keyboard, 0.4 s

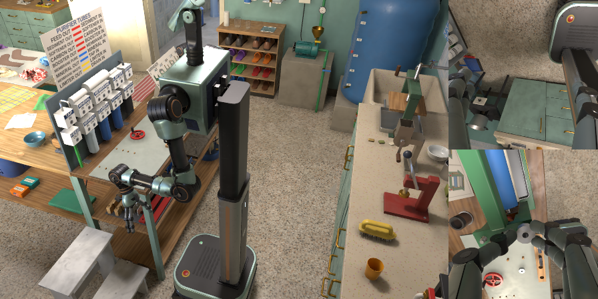R -248 1063 2001, 0 100 0, 90 0 -43, 17, tips 0 -17 144, 12 17 147, -12 18 147. L -383 1216 1035, 29 92 -28, 38 16 91, 126, tips 0 75 145, 12 -74 147, -12 -74 147. Base. Camera 1293, -1 62 78, 100 1 0

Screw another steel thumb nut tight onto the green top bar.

R> r5 s1 q30 x1 thumb 0 -6 2 index 0 7 2 middle 0 9 3
